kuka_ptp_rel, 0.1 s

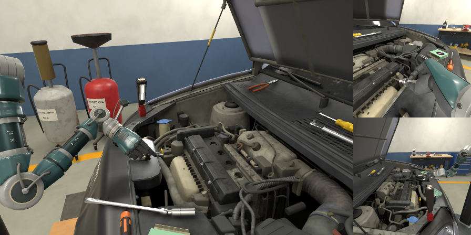R joints -23 23 16 129 -33 -98 118, 312 -477 952, 47 -46 -76, -50 -84 19, 0, tips 16 37 125, 16 57 125, 6 44 66, -10 42 59, -21 41 53. Torso joints 774. Camera -242 -938 1404, 78 48 -41, 51 -86 -4

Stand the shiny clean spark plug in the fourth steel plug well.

PTP_REL {A1 0.08, A2 2.46, A3 0.28, A4 -1.43, A5 1.82, A6 1.29, A7 -2.52}
SET_thumb({thumb_x 1.1, thumb_y 0.6, thumb_z -0.5})
SET_ring({ring_x -0.1, ring_y -1.3, ring_z 1.0})
SET_little({little_x -0.3, little_y 0.0, little_z 0.9})
